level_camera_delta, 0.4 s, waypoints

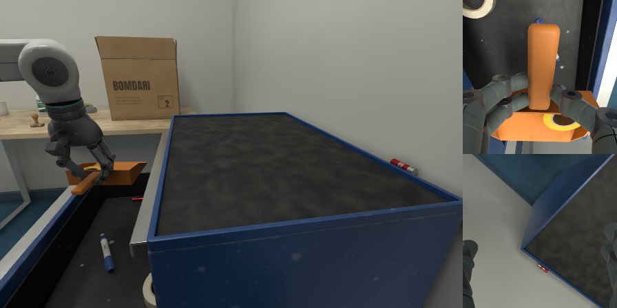R 190 -101 196, 0 100 0, -83 0 56, 126, tips 0 -75 146, 12 74 147, -12 74 147. L -309 240 462, -3 98 21, -100 -2 -5, 17, tips 0 17 145, 12 -17 146, -12 -17 146. Camera 1159, 0 37 93, 100 -1 0

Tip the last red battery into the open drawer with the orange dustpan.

R500500496500500500500 L500410520493500500485t500468482i500524490m500527486
